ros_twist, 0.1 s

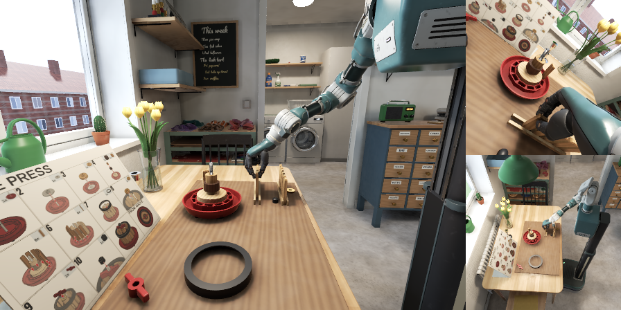R 419 -168 863, 1 1 -100, 98 19 1, 4, tips 15 37 124, 24 56 126, 7 57 125, -10 40 62, -21 39 56. Base. Camera 254 612 1136, 31 -92 -24, -95 -31 -1

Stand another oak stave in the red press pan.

twist: {linear: {x: 0.049, y: 0.019, z: 0.171}, angular: {x: 0.01, y: -0.02, z: -0.08}}
gripper: {position: 0.000}
thumb: {thumb_x: 0.000, thumb_y: 0.000, thumb_z: 0.000}
index: {index_x: 0.000, index_y: 0.000, index_z: 0.000}
middle: {middle_x: 0.000, middle_y: 0.000, middle_z: 0.000}
ring: {ring_x: 0.001, ring_y: -0.001, ring_z: -0.025}
little: {little_x: 0.000, little_y: 0.000, little_z: 0.000}
cmd_vel: {linear: {x: 0.000, y: 0.000}, angular: {z: 0.00}}
